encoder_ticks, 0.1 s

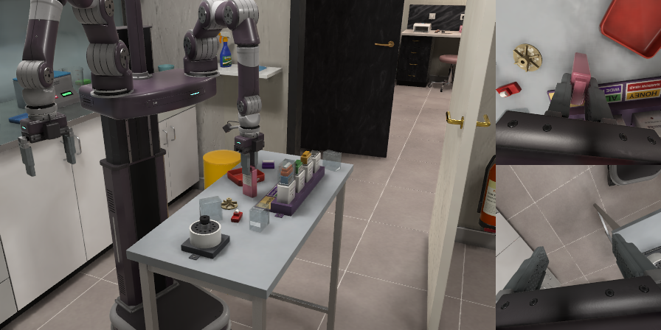R joints 59 19 28 103 0 30 -59, 245 -496 262, 0 0 -100, 0 100 0, 94. L joints -15 46 29 103 2 2 11, 370 102 95, 0 0 -100, 4 100 0, 23. Torso joints 906. Base. Camera 1335 -962 696, -62 68 -38, 74 67 -1
2718,2261,2369,3218,2047,2393,1378,94,1872,2570,2376,3224,2073,2069,2175,23,906,0,0,2048

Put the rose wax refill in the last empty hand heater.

2719,2261,2369,3218,2048,2393,1377,94,1874,2543,2367,3248,2055,2081,2215,12,906,0,0,2048
